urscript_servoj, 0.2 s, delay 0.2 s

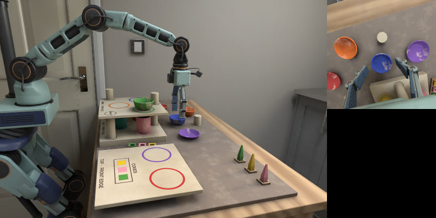R joints 15 50 -4 60 3 69 -17, 639 -192 75, 0 0 -100, -4 -100 0, 94. Torso joints 328. Base. Camera 317 -1043 366, 27 91 -30, 96 -28 2
servoj([0.2692, 0.8805, -0.0710, 1.0504, 0.0564, 1.2126, -0.2983])
rq_move(81)
set_torso([0.328])
set_base([0.000, 0.000, 0.0000])

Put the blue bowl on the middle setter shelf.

servoj([0.2695, 0.9010, -0.0696, 1.0755, 0.0572, 1.1671, -0.2992])
